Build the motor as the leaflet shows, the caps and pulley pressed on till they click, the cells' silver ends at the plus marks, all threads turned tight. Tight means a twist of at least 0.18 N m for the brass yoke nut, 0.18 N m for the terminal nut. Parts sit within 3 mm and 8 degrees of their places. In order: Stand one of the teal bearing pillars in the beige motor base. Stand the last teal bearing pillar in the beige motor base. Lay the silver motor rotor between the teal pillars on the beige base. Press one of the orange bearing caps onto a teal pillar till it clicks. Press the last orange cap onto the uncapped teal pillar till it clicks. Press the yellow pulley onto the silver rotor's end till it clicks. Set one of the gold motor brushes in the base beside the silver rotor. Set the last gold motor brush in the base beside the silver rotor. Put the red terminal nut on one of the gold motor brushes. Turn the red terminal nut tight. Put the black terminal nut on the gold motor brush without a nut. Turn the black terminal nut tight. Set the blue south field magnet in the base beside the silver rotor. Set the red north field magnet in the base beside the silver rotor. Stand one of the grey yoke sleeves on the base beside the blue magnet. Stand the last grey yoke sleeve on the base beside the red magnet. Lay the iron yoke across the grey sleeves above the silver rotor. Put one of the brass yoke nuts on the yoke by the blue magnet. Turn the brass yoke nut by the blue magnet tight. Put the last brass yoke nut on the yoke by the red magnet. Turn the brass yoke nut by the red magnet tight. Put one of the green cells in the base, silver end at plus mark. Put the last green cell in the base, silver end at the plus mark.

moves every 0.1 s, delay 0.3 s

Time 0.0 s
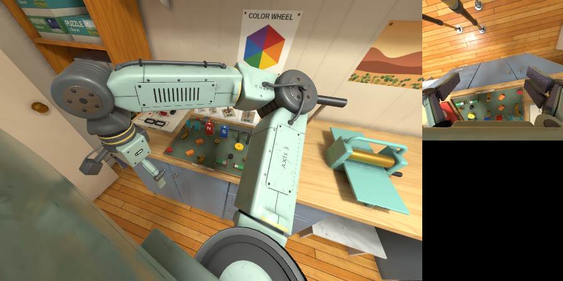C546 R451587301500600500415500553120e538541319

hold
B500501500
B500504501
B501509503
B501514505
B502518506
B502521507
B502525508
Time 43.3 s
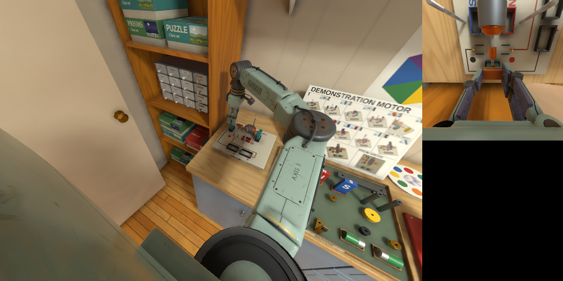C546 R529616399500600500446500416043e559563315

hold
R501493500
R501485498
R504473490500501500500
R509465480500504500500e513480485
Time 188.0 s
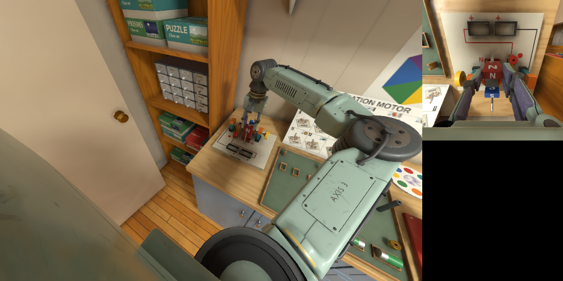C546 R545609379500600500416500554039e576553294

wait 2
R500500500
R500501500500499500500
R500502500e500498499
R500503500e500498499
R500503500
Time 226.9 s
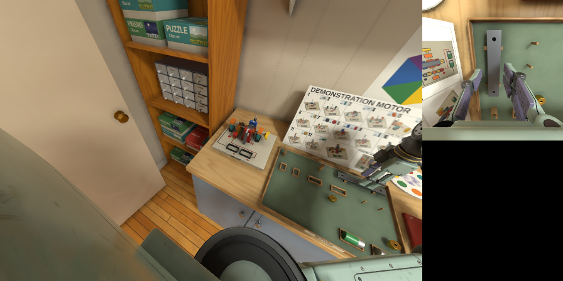C546 R652627316500600500446500416044e596573245

R500513499
R500510500
R500505500
hold
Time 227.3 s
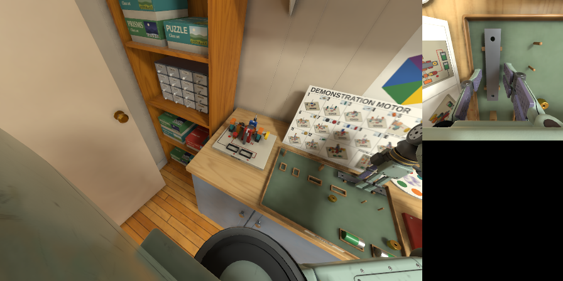C546 R652632315500600500446500416044e596576244

R500500500500500500472
R500500500
hold
hold
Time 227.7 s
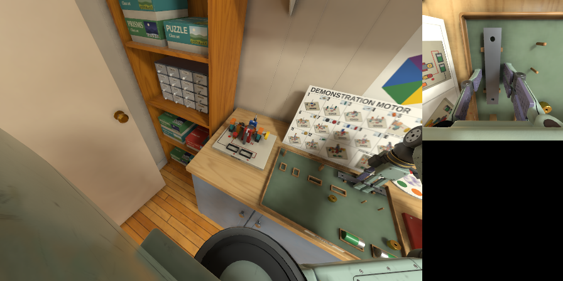C546 R652633315500600500446500416042e596577244

hold
hold
hold
hold
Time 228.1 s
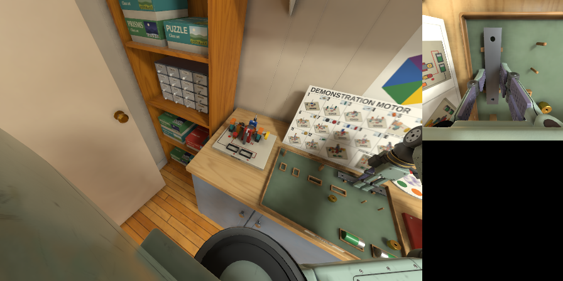C546 R652633315500600500446500416028e596577244

hold
hold
R499492500
R496483502500501500500
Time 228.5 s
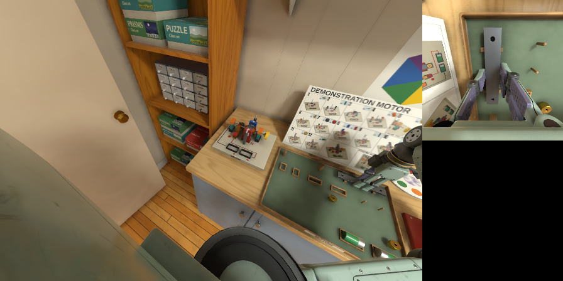C546 R652633315500600500446500416027e596577244

R487470509500506500500e500482504
R475459518500511500500e499476506
R462454526499516500500e497475508
R452454532500520500500e497476512
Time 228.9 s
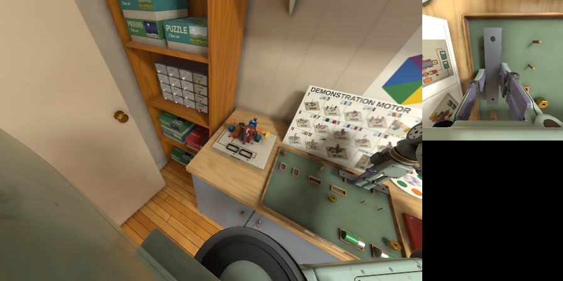C546 R649626317500600500442500418027e595573244

R448459534500522501500e496479516
R448465535500523501500e495481520
R447479536500523501500e495487521
R448492535500522501500e495492522
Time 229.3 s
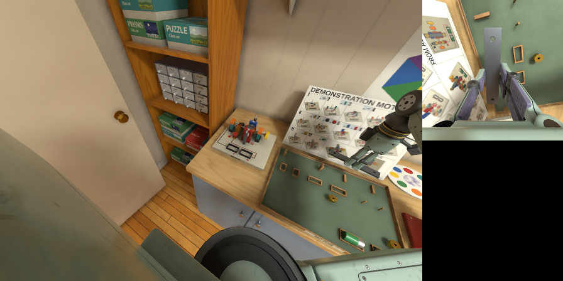C546 R627605332500600500419500441027e594563249

R448499535500522500500e495496525
R448499535500523500500e494497526
R447499536501523500500e492495529
R447500536501523501500e490495530
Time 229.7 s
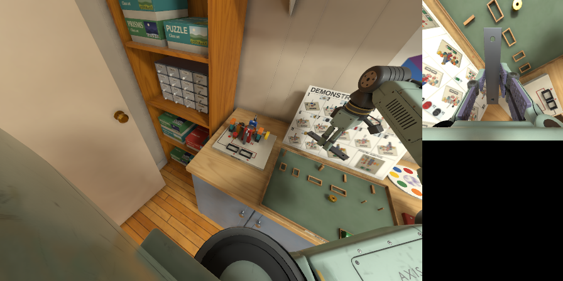C546 R608602346500600499406500467027e592558259

R447500535500523501500e487494534
R449498535500523500500e485494535
R448498535501523500500e483495535
R448499534501522500500e480495536
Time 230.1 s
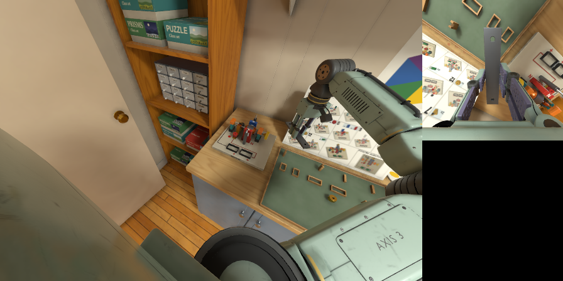C546 R585602361500600500400500501027e588556273

R449500534500522500500e477497537
R451499534500522500500e474495537
R460501527501518500500
R471503519501513500500
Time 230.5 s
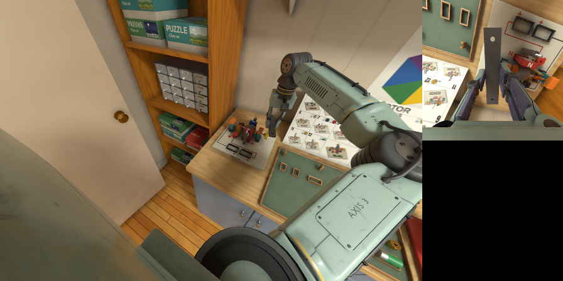C546 R560602379500600499408501538027e579554289

R487505509
R496504503500502501500
R499502500
hold
